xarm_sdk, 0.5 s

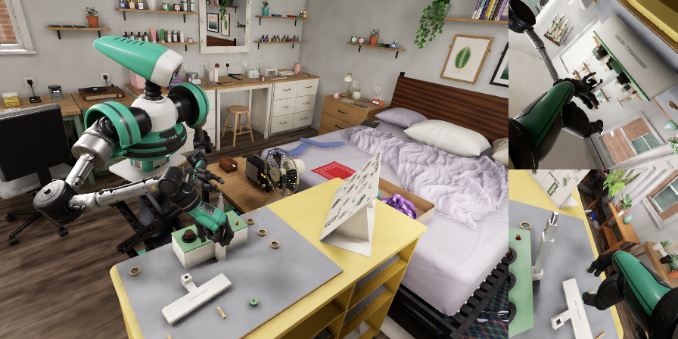R 525 -291 998, -1 0 -100, 91 40 -1, 42, tips 15 18 124, 24 75 126, 6 75 125, -10 40 66, -21 39 60. L 362 -37 996, 100 -4 -1, 4 100 0, 30, tips 15 -24 124, 23 -70 125, 6 -70 126, -10 -40 66, -21 -39 60. Base. Camera 901 -813 1583, -39 78 -48, 88 47 6
right.set_servo_cartesian([524.7, -291.3, 998.5, -179.6, 0.1, 113.9])
right.set_gripper_position(368)
right.move_thumb(14.6, 18.3, 124.3)
right.move_index(24.0, 74.8, 125.7)
right.move_middle(6.1, 74.9, 125.1)
right.move_ring(-9.8, 40.5, 65.9)
right.move_little(-21.5, 39.2, 60.0)
left.set_servo_cartesian([362.3, -36.6, 996.3, 156.6, 89.7, 154.3])
left.set_gripper_position(269)
left.move_thumb(14.7, -24.2, 124.5)
left.move_index(23.3, -69.5, 125.5)
left.move_middle(6.4, -69.6, 125.6)
left.move_ring(-9.6, -40.1, 65.8)
left.move_little(-21.0, -38.7, 59.9)
base.move(0.0, 0.0, 0.0)

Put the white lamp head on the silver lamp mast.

right.set_servo_cartesian([486.8, -318.0, 942.8, -179.6, 0.0, 92.4])
right.move_thumb(14.6, 18.0, 124.3)
right.move_middle(6.1, 74.3, 125.1)
right.move_ring(-9.9, 40.5, 65.4)
right.move_little(-21.2, 39.3, 60.1)
left.set_servo_cartesian([362.1, -36.7, 996.7, 148.5, 89.7, 146.2])
left.set_gripper_position(268)
left.move_thumb(14.9, -24.1, 124.5)
left.move_index(23.3, -69.6, 125.5)
left.move_middle(6.3, -69.7, 125.6)
left.move_ring(-9.7, -39.7, 65.1)
left.move_little(-21.0, -38.9, 59.2)
base.move(-0.1, -0.1, 0.0)
